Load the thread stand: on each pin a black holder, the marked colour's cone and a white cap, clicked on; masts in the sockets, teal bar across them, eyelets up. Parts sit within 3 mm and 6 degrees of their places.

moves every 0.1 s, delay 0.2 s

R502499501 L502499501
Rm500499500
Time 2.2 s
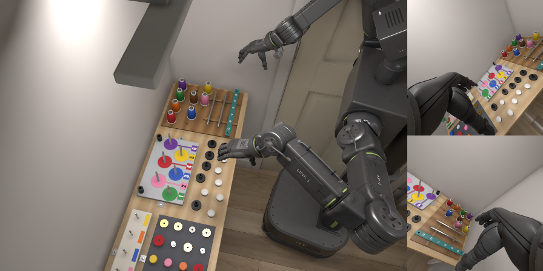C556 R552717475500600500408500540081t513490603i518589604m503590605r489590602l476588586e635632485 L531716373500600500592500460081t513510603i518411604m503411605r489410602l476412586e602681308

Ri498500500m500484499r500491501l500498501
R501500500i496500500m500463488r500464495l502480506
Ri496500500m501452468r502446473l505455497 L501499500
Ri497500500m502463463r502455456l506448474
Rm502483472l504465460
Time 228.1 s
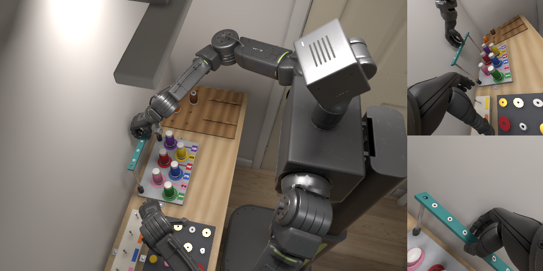C556 R450746413499600495402500518023t513519605i518554606m503554605r489552603l477550591e526688465 L468753339500600500538500407081t513510603i518411604m503411605r489410602l476412586e526723265

R508486499503500500500r500509499l500511500e499491501
R514491497505499499500t500501499l500507500e499491501
R518498497505499499500
R518503497
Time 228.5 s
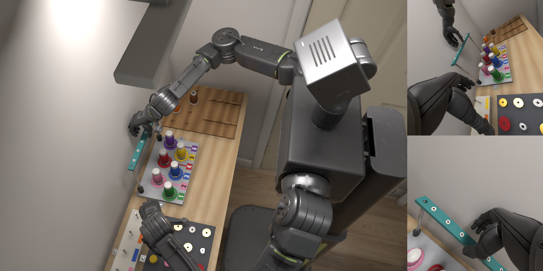C556 R451742413499600496402500518037t513514605i518563606m503563605r489561603l476562592e527686465 L468753339500600500538500407081t513510603i518411604m503411605r489410602l476412586e526723265

R513508498i499500500
R507513499
R503515499
R501515499
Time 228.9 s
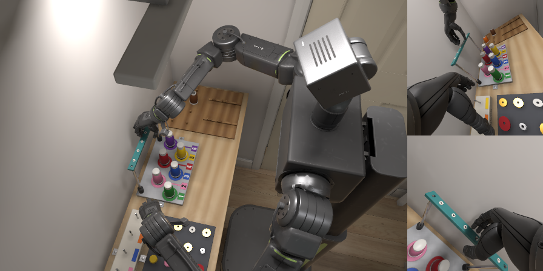C556 R456742412500600500401500517036t513515604i518564606m503564605r489564602l476566592e527685466 L468753339500600500538500407081t513510603i518411604m503411605r489410602l476412586e526722265

R502515499
R502517499
Ri501500500m501500500
R502515501m501500501
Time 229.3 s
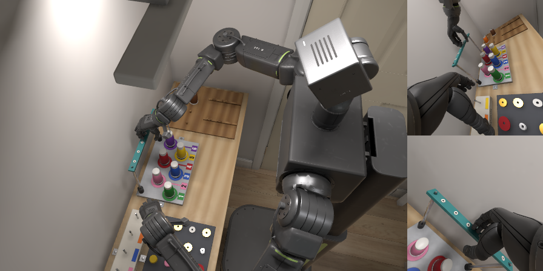C556 R456745411498600500401498517036t513515604i517563605m503564605r489564602l476566592e527688466 L469753339500600500538500407081t513510603i518411604m503411605r489410602l476412586e526722265

R501509501i501501501
R501501501
R502490501i500503502m500502502e498489501
R502481501e498485502
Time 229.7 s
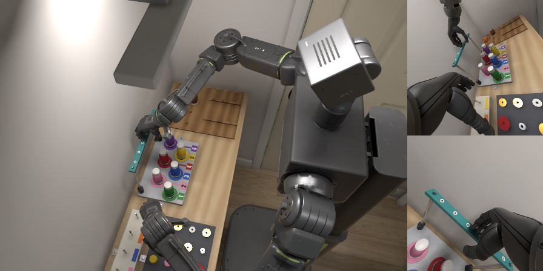C556 R456746411497600500402497517034t513515604i518562604m504562604r489564602l476566592e527688466 L469753339500600500538500407081t513510603i518411604m503411605r489410602l476412586e526723265

R502480500e499487502
R503486500i500499500
Ri500499499m500500499
hold
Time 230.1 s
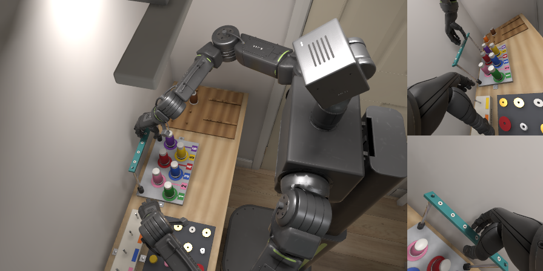C556 R456742411500600500401500517037t513515604i518565606m504564606r489564602l476566592e527685466 L468753339500600500538500407081t513510603i518411604m503411605r489410602l476412586e526723265

hold
hold
R501499500
hold
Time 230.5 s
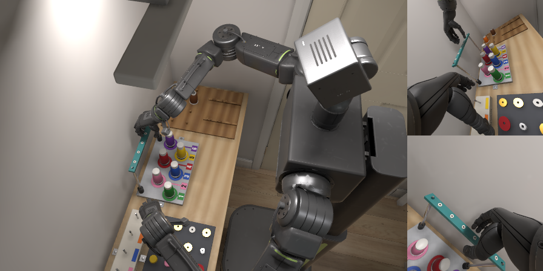C556 R456740411500600500401500517036t513515604i518564605m504564605r489564602l476566592e527684466 L468753339500600500538500407081t513510603i518411604m503411605r489410602l476412586e526722265

hold
R501499500
R501499500
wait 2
R503490500
R507482502
R523479506500497500500
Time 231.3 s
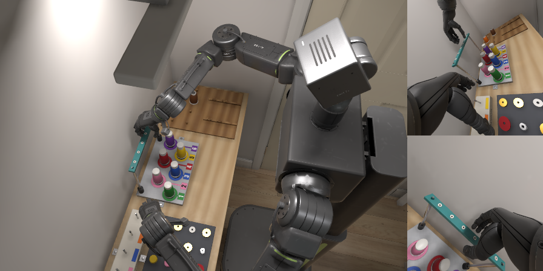C556 R456740411500600500401500517036t513515604i518564605m504564605r489564602l476566592e527684466 L468753339500600500538500407081t513510603i518411604m503411605r489410602l476412586e526722265

R541482512500493500500
R555488516500491500500
R562492518500490500500e543493535
R564495518500490499500e547492534
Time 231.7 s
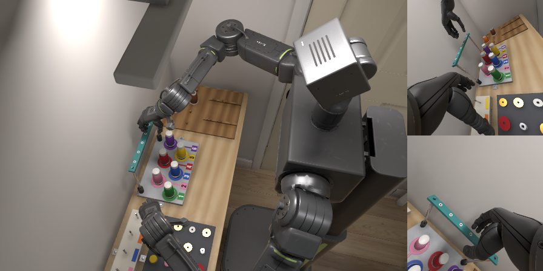C556 R462734413500600500401500514036t513515604i518564605m504564605r489564602l476566592e531681471 L468753339500600500538500407081t513510603i518411604m503411605r489410602l476412586e526722265

R562495517500490499500
R551496514500491499500
R539498510500493499500
R523499505
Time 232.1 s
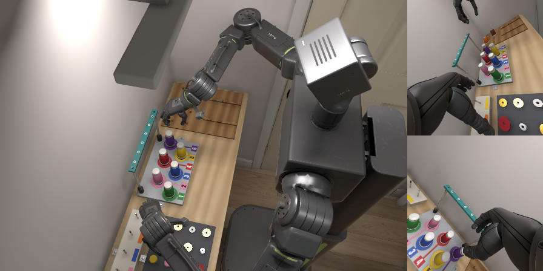C556 R483732419499600500400499502036t513515604i518564605m504564605r489564602l476566592e547679483 L469753339500600500538500407081t513510603i518411604m503411605r489410602l476412586e526722265

R512500502
hold
hold
hold
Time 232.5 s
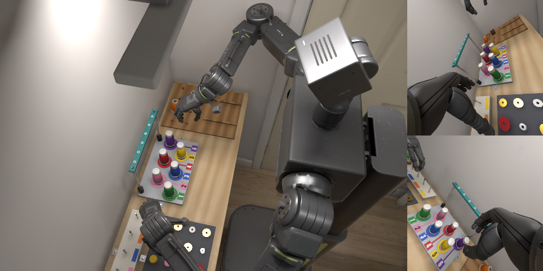C556 R493731421499600500400499496036t513515604i518564605m504564605r489564602l476566592e556679487 L469753339500600500538500407081t513510603i518411604m503411605r489410602l476412586e526722265

R501499500
hold
hold
hold
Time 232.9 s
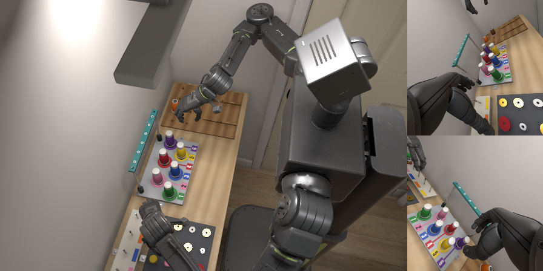C556 R493731421500600500400500496036t513515604i518564605m504564605r489564602l476566592e556679487 L468753339500600500538500407081t513510603i518411604m503411605r489410602l476412586e526722265

hold
hold
hold
hold
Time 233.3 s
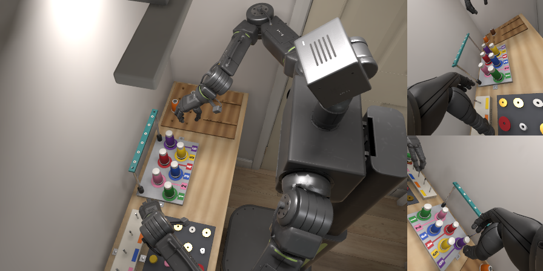C556 R493731421500600500400500496036t513515604i518564605m504564605r489564602l476566592e556679487 L468753339500600500538500407081t513510603i518411604m503411605r489410602l476412586e526722265

done
